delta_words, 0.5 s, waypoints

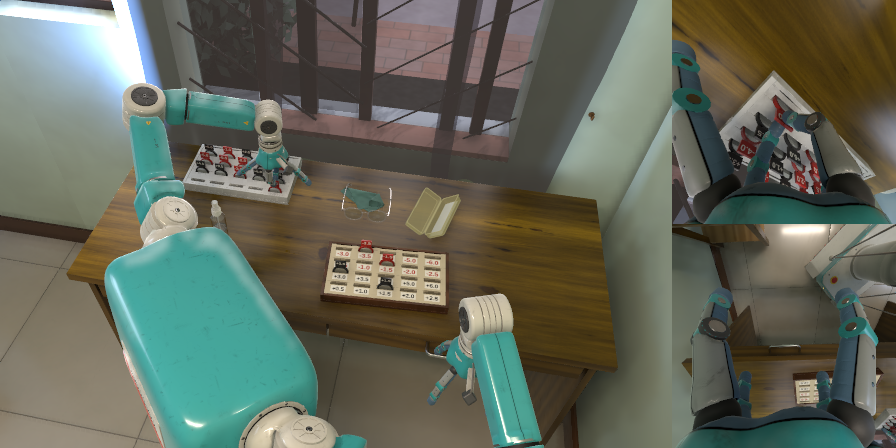R 239 1016 519, 0 100 0, -53 0 85, 126, tips 0 -73 123, 72 0 123, 0 72 123, -72 0 123. L -164 1131 1164, 0 100 0, -19 0 -98, 1, tips 0 7 123, 96 0 108, 0 -7 124, -96 0 109. Base. Camera 1197, 0 75 67, 100 0 0

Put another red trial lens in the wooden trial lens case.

R right 0 tipaway 0i500500500 L right 1 up 15 close 1t500493496i491500507m500510493r510500508 B500500500
